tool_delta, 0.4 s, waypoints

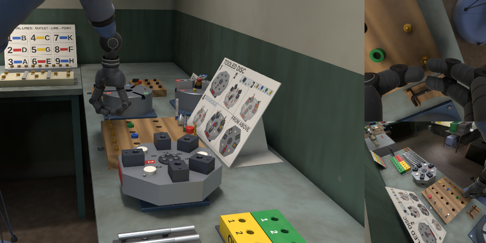R -247 477 1419, -4 100 1, -96 -4 27, 1, tips 0 -13 158, 15 11 160, -15 11 160. Camera 1356, 1 33 94, 100 -3 0

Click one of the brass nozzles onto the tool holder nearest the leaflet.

R500500508500500500502t500499501i500501501m500501501
